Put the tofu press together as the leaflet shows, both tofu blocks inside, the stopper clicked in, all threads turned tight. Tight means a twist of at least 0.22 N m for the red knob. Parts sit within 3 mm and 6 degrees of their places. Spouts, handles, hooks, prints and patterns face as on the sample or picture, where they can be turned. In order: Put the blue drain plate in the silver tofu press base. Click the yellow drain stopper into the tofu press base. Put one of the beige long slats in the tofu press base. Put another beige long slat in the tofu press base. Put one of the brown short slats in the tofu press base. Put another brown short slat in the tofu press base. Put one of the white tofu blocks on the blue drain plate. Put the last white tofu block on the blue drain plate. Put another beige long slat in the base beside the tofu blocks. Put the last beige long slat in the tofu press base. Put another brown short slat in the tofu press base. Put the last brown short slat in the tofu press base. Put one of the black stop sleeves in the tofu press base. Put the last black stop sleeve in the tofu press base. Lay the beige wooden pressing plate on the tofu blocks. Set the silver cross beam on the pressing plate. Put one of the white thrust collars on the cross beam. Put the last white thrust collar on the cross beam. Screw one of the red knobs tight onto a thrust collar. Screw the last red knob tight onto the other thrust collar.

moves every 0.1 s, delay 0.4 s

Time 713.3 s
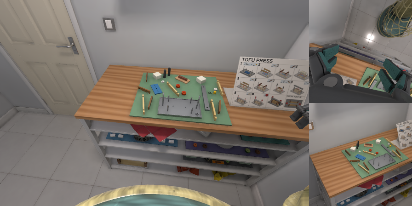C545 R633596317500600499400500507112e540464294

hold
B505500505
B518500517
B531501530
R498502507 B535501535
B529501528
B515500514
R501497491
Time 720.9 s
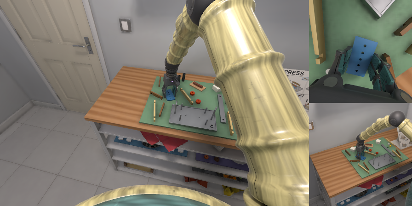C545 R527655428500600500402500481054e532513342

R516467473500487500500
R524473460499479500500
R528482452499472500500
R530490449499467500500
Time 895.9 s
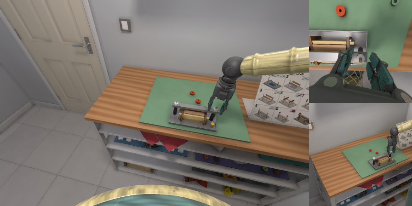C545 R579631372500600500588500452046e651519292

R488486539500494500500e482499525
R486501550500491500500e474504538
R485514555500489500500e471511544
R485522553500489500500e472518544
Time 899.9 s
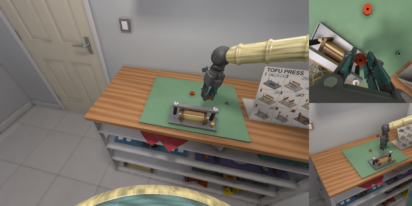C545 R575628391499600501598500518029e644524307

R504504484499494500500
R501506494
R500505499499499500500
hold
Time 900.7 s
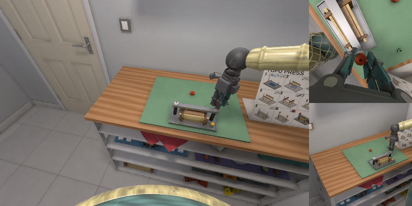C545 R580622372499600500585501552029e657526288

hold
R499501500
R499503501
R500505501
R500505500
R499505499
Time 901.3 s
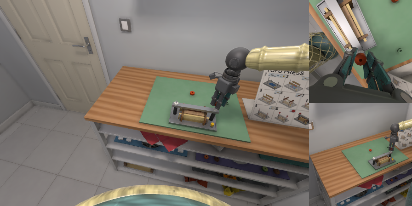C545 R579622372499600500585501552029e657526288

R499505499
hold
R499501500
hold
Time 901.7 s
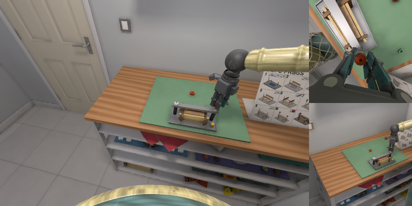C545 R579624372499600500585501552029e657527289

hold
R500502500
R500504500
R499504500
R499503500
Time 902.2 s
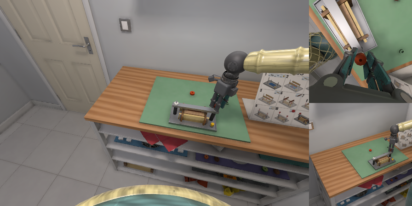C545 R579626372499600500585501552029e657527289

hold
hold
R499502500500514500500
R499502500501530500500e498496500
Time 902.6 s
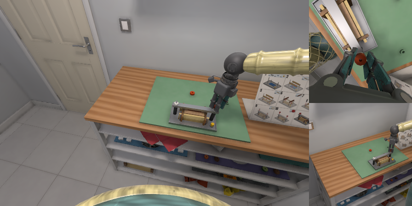C545 R579627372499600500585501552029e657527290

R499502500501542500500
R499502500500549500500e495490500
R499502500500552500500
R499502500500552500500e493489501
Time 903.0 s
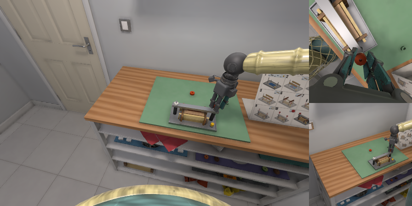C545 R579627372499600500592501539029e656527290

R499502500500552500500
R499502500501552500500e492487501
R499502500501553500500
R499501500500553500500e490485502
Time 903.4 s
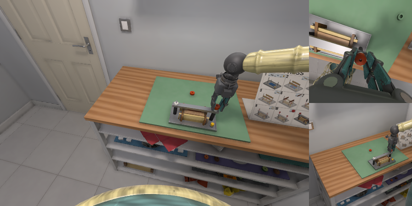C545 R579627372500600500595500469029e654522290

R499501500500553500500
R499501500501554500500e488483501
R499501500501554500500
R499501500501555500500e484481502
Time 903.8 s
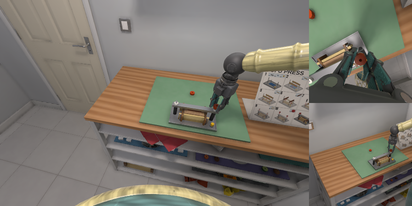C545 R580627372500600501545500411029e651516290

R499501500501555500500
R499501500501555500500e480478503
R499501500501555500500
R499501500501555500500e474476504
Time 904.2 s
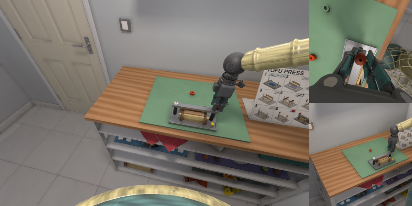C545 R580627372501600500468500405029e645509291

R499501500500556500500
R499501500500557500500e467474505
R499501500500557500500e465474505
R499500501500557500500e462475505
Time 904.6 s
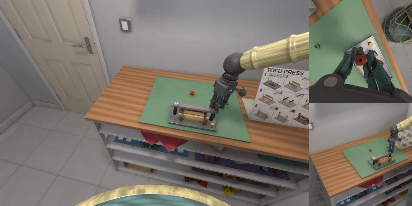C544 R580628372500600500408500460029e637500292

R499500501500557500500e459476506
R499500501500557500500e458477506
R499500501500557500500e456479507
R499500501500557500500
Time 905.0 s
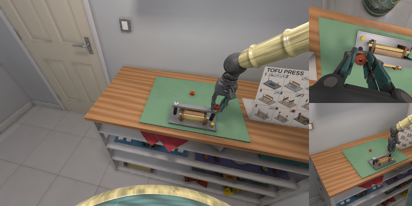C545 R580628372500600499410500543029e624489294

R499500501500557500500e453483506
R499500500501557499500e454486506
R499500500501557499500
R499500500500556500500
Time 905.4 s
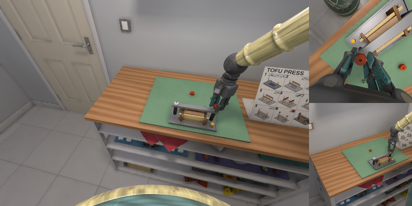C545 R579628372499600499474501596029e606479297

R499500500501557500500e453493507
R499500500501556500500
R499500500500555500500
R499500500500546499500e449501509
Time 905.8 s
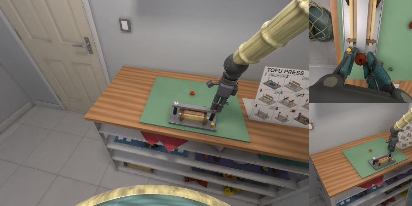C545 R579628372499600500556501583029e586473300

R498499500500533499500e449503509
R498499500500518500500e463503506
R499499500500506500500
R499499500
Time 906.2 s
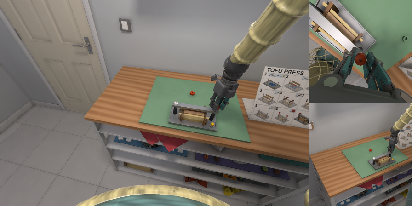C545 R580628372499600501599501514029e567471304

hold
R499499500500499500510
hold
hold
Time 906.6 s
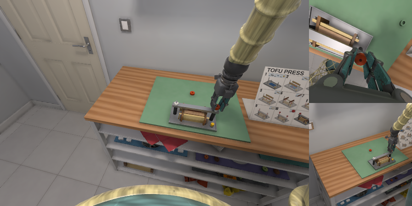C545 R580628372500600501600500490029e553471306

hold
R500500500500498500500
R499500500500487500500e498501501
R499500500500473500500
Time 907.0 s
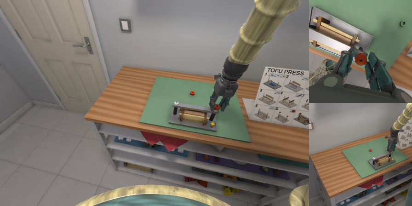C545 R580627372500600501600500491039e552471306

R500500500500458499500
R501500500500448499500
R501500499499444500500e545499493
R500500500499443500500
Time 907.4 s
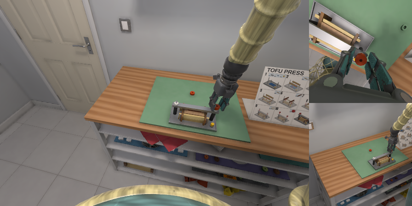C545 R579628372500600501600500505039e552471306

R500499500500442500500e547503492
R499499500500443500500
R500500499500443500500e547508493
R500501499500443500500
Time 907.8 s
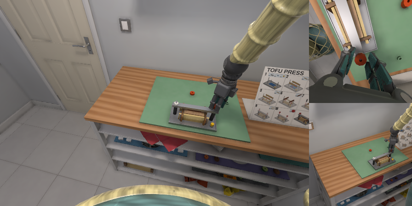C545 R579628372499600500568500574039e566471304

R500501500500443500500e547513494
R500500500499443499500e547516494
R500499500500443499500
R500500500500443500500
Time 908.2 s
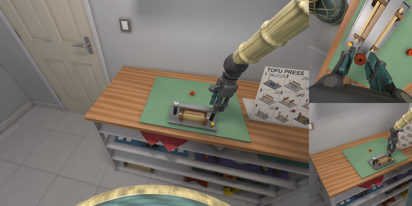C545 R580627372499600500487500599039e586473300

R499500500500442500500e546523494
R500500500500442500500
R500500500499443500500e541526495
R499500499499443499500
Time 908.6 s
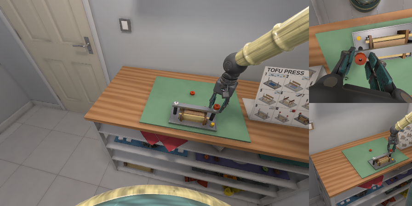C545 R579627372500600500416500554039e606479297

R499500500500442499500e534527496
R499500500500443500500
R500500500500444500500e529526496
R500501499499445500500
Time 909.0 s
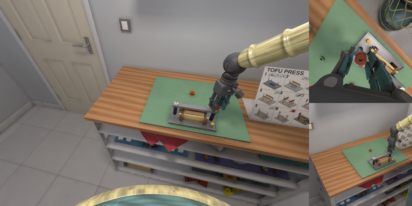C545 R579627372500600499404500470039e624489294

R499500500499446500500e521523497
R499500500500447500500
R499499500500447500500e517520497
R499500499500448500500
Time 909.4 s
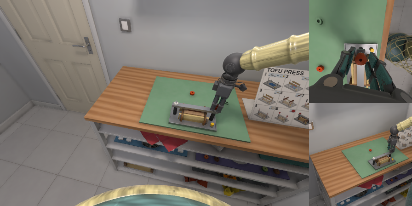C545 R579628372501600500460501408039e638501292

R500500500500448500500e514519498
R499500500500448500500
R499500500500447500500e512517499
R499500500500447500500
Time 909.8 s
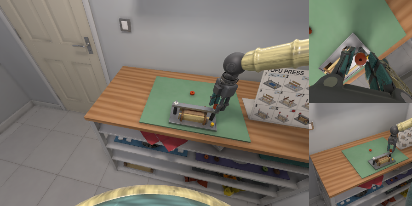C545 R579627372501600500538500408039e646510291

R500500499500448499500e509516500
R499499500500448500500
R499500500499448500500e508515500
R500500500500455500500e510520500
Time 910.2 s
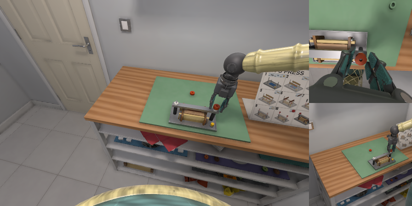C545 R579627372500600501593501462039e651518290

R500500500500466500500
R500500499500480500500
hold
R498499500
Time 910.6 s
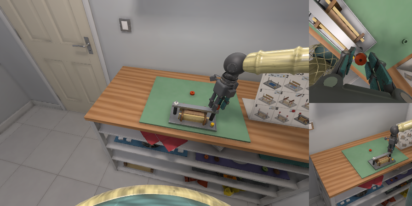C545 R579627372500600500593500538039e655524290

R499499500500500500500
hold
R500500500500500500487
hold
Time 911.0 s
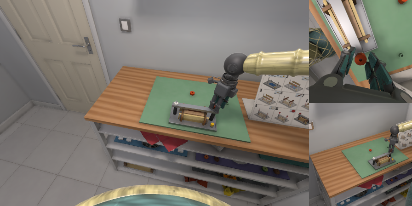C545 R580628372499600500581500559039e657528289

hold
hold
R499500500500501500500
R499500500500512500500e500500500
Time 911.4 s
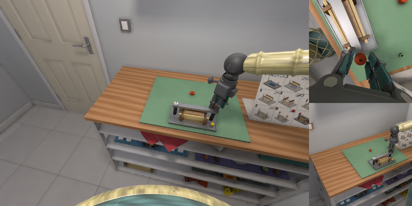C545 R579627372499600500580500559033e657528290

R499500500500526500500
R499500500500539500500
R499500500500548500500e495490500
R499500500500551500500
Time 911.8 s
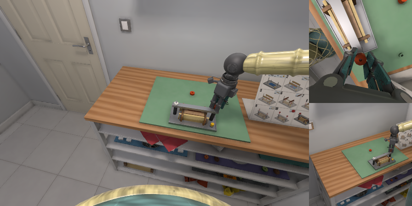C545 R579627372499600500582500557029e657528290

R499500500500552500500e495489500
R499500500501553500500
R499500500501553500500e492486500
R499500500500552500500
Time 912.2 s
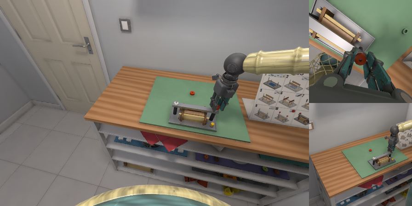C545 R580627372500600500600500499029e656524290

R499499500500552500500e490485501
R499499500500552500500
R499499500501553500500e489484501
R499499500501553500500
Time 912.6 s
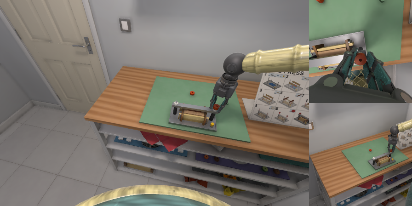C545 R579627372500600501570500428029e652519290

R499499500501553500500
R499499500501554500500e483480501
R499499500501555500500
R499499500501555500500e479478502
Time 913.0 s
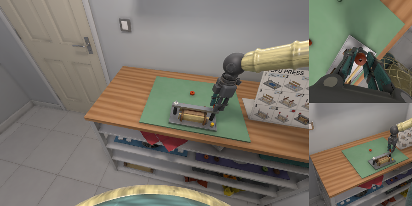C545 R579628372501600500498500400029e647512291

R499499500501556500500
R499499500501557500500e473474503
R499499500500557499500
R499499500500558499500e465474505
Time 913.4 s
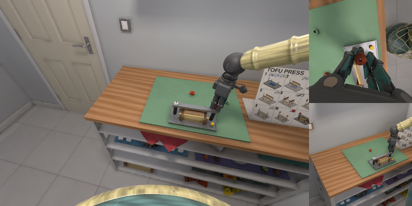C545 R579627372500600500425500433029e640503292

R499499500500558500500
R499499500500557500500e460474505
R499499500500557499500e456475506
R499499500500558500500
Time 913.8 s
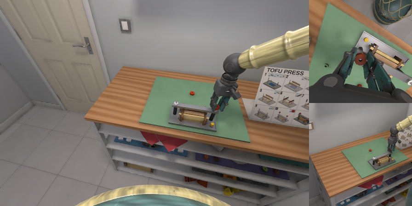C545 R579628372500600499401500513029e628493294

R499499500500558500500e453479506
R499499500500557499500
R499499500500557499500e452484507
R499499500500558500500
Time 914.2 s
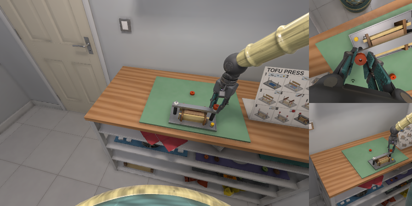C545 R580628372499600499446500584029e612482296

R499499500500557500500
R499499500500557500500e452492507
R499499500500558499500
R499499500500557499500e453497507
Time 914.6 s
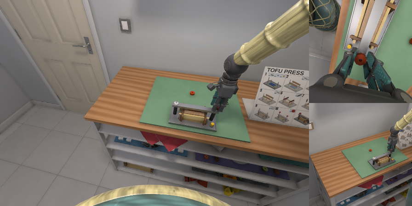C545 R580628372499600500530500595029e592474299

R499499500500549500500e453500507
R499498500500538500500e447502508
R499498501500523500500e457503507
R498498501500509499500
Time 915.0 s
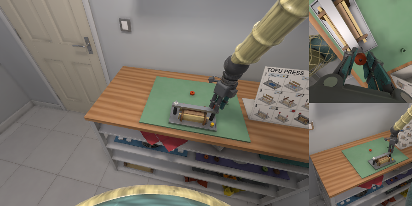C545 R580628372499600501592501538029e572471303

R499498500
hold
R500498499500499500510
hold
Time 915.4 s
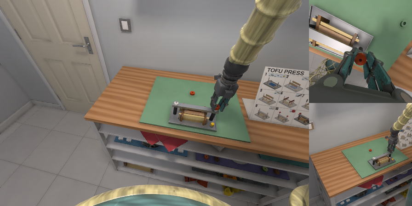C545 R580628372499600501600501490029e553472306

hold
R499500500
hold
R500500500500491500500e499501500
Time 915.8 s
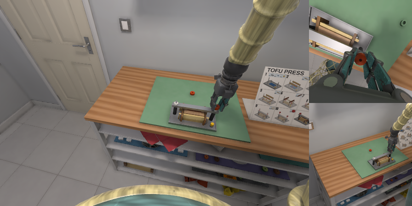C545 R580628372499600501599501490034e552472307

R500500499500477500500
R500500499500462499500
R500500500500450499500
R500500500499445500500
